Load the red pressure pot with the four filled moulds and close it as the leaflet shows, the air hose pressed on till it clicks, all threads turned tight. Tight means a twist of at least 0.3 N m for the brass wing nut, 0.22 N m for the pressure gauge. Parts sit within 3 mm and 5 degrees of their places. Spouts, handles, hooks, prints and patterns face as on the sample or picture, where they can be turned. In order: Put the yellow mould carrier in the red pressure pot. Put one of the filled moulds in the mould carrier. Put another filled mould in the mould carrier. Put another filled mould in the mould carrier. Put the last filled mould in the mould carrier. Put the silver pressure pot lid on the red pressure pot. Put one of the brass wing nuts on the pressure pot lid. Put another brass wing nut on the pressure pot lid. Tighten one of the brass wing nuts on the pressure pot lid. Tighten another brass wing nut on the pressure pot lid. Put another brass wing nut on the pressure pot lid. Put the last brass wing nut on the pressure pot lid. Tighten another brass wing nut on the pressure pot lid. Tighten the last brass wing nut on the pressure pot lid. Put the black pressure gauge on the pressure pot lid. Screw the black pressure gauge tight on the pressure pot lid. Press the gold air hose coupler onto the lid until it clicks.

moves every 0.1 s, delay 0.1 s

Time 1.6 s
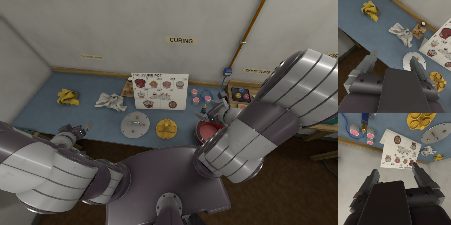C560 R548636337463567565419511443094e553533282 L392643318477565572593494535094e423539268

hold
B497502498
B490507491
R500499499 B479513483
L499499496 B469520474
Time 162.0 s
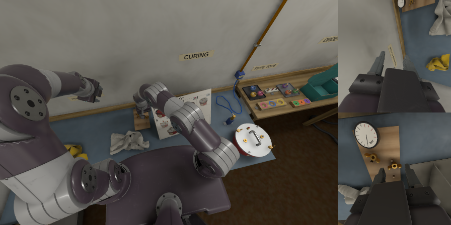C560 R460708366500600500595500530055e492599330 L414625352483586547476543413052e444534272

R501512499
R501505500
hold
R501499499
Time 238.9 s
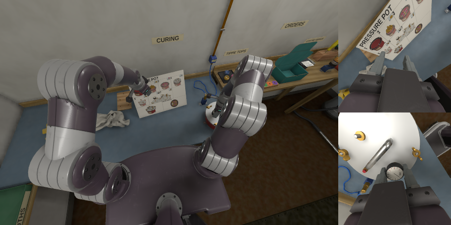C560 R583687358500600500454500411046e569568329 L469642372508589544577523440052e456545295

R499499499500557501500
R499499500500557500500
R499499500500558500500
R499499500500554500500
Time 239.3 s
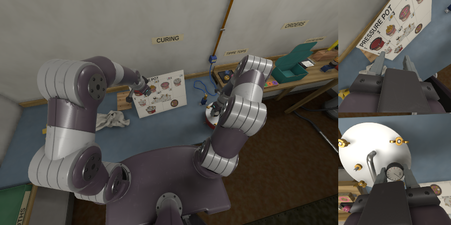C560 R583687357500600499404500474046e569568329 L469642372508589544577523440052e456545295

R499499500500537500500
R499499500500519500511
hold
hold
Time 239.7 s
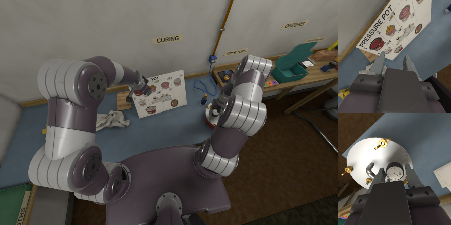C560 R583687358500600499402501519057e569568329 L469642372508589544577523440052e456545295

hold
R500498498501496500500
R500498498501478500500
R499499498500457500500
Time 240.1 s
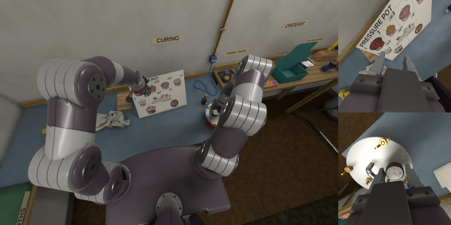C560 R583687358500600500401500514057e569568329 L469642372508589544577523440052e456544295

R499500499500445500500
R499499499500443500500
R499499499500443500500
R499499499500443500500
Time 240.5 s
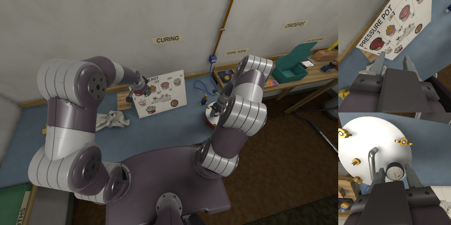C560 R583687357500600500419500441057e569568328 L469642372508589544577523440052e456545295

R499499499500443500500
R500498499500443500500
R499499499500444500500
R499499499500444500500
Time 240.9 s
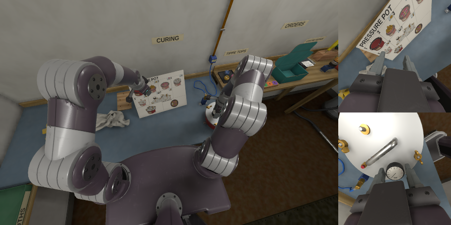C560 R583687358500600500488500401057e569568329 L469642372508589544577523440052e456544295

R499499499499443500500
R500498499499443500500
R499499499500443500500
R499499498500443500500
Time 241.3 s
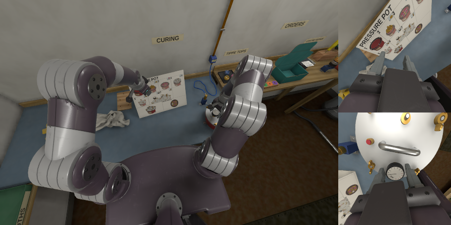C560 R583687358500600499565499424057e569568329 L469642372508589544577523440052e456544295

R499499498500443500500
R500499499500443500500
R500499499500443500500
R499499499500444500500
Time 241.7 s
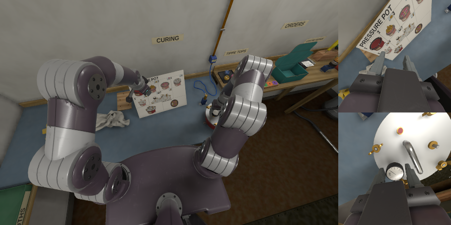C560 R583687357500600499600500496057e569568329 L469642372508589544577523440052e456544295

R499498499500444500500
R499498499500443500500
R499499499500443500500
R499499499500443500500
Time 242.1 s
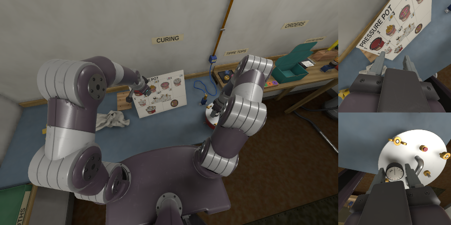C560 R583687358500600499571501570057e569568329 L469642372508589544577523440052e456544295

R500499499500443500500
R500499499500443500500
R499499498500443500500
R499499499500446500500
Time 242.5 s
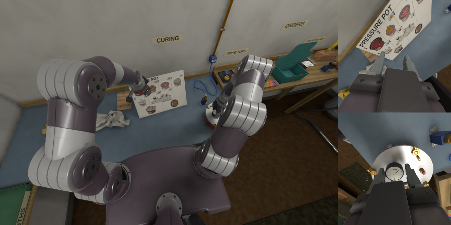C560 R583687358500600499497501600057e569568329 L469642372508589544577523440052e456544295

R499499499500463500500
R499499499501482500500
R499499498501494500500
hold
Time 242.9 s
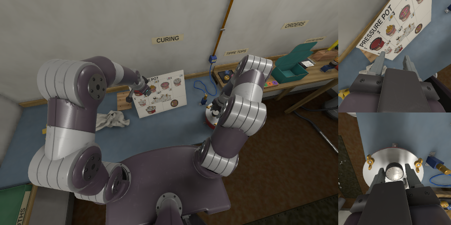C560 R583687357500600500453500589057e569568329 L469642372508589544577523440052e456544295

R500498499
R500498499500501500460
R499499499500501500460
R499499499500500500460
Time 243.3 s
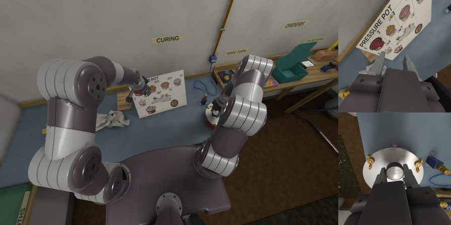C560 R583687357500600500453500589046e569568329 L469642372508589544577523440052e456544295

R499499499500500500490
R499499499500500500490
R499499499500500500490
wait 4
R499500499500523500500
R499500499500546500500
R499500499500556500500
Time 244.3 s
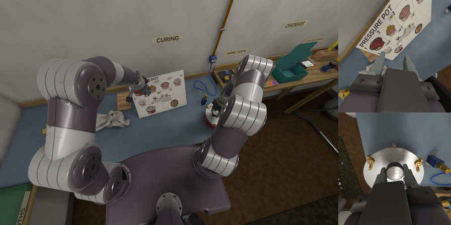C560 R583687358500600500464500593046e569568329 L469642372508589544577523440052e456545295

R499500499500557500500
R499500499500557500500
R499500499500557500500
R499500499500557500500
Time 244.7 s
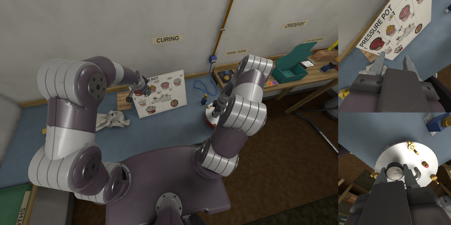C560 R583687358500600500543500590046e569568329 L469642372508589544577523440052e456545295

R499500500500558500500
R499500500500558500500
R499500500500557500500
R499500500500557500500
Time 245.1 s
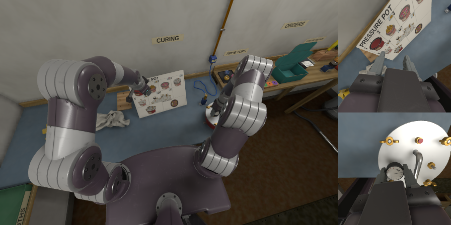C560 R583687358500600499595500530046e569568329 L469642372508589544577523440052e456545295

R499500500500557500500
R499500500500557500500
R499500500500557500500
R499500500500557500500
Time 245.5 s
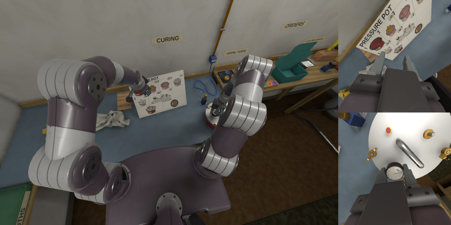C560 R583687358500600500587500451046e569568329 L469642372508589544577523440052e456545295

R500500500500557500500
R500500499500557500500
R500500499500557500500
R500500499500557500500
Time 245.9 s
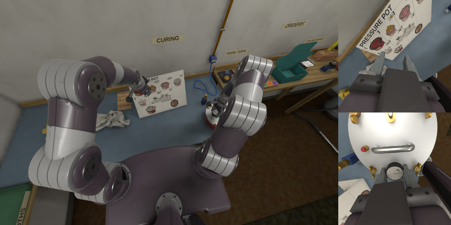C560 R583687358500600500524500403046e570568329 L469642372508589544577523440052e457545295

R500500499500558500500
R499500499500558500500
R499500499500557500500
R499500499500557500500
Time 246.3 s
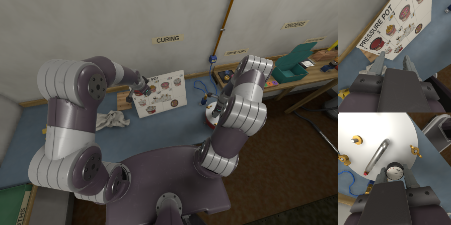C560 R583687358500600500444500417046e570568329 L469642372508589544577523440052e457545295

R499499499500557500500
R499499499500557500500
R499499499500554500500
R499499499500537500500
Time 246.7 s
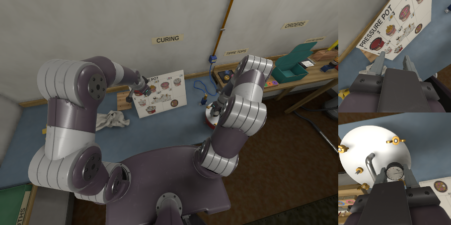C560 R583687357500600500401500484046e569568329 L469642372508589544577523440052e456545295

R499499499500518500511
R499499499500506500500
hold
hold
